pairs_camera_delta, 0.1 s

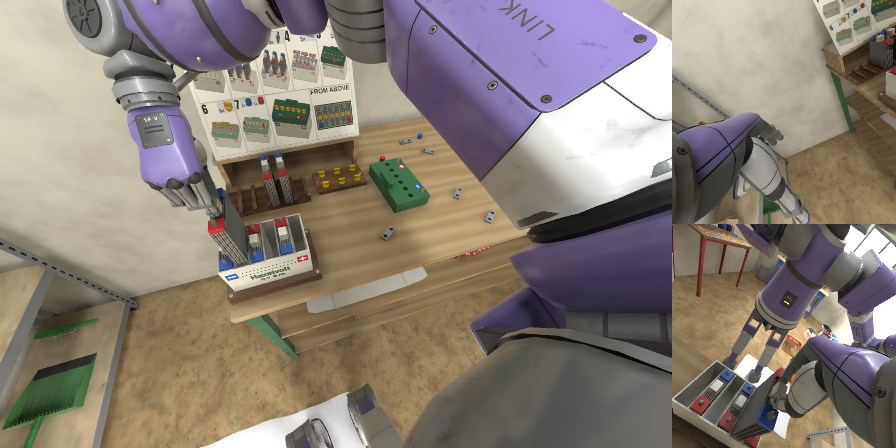R -196 -31 362, 0 60 80, 32 76 -57, 6, tips 18 31 124, 18 60 126, 7 45 63, -10 43 55. L -480 175 213, 0 59 80, 46 71 -53, 96, tips 15 12 123, 21 -106 124, 4 -106 125, -13 -107 122. Base. Head -27 53. Camera 1371, 0 -60 -80

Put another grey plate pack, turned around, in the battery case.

R: position x=+0 y=+3 z=+3 rotation rx=+0.5 ry=-0.2 rz=-0.2 grip=-6 thumb thumb_x=+1 thumb_y=+21 thumb_z=-8 index index_x=+1 index_y=-21 index_z=-9 middle middle_x=+0 middle_y=+0 middle_z=+0 ring ring_x=+0 ring_y=+0 ring_z=+0 | L: position x=+0 y=+0 z=+0 | base forward=+0 left=+0 turn_left=+0.0 | head pan=+0.1 tilt=-0.1
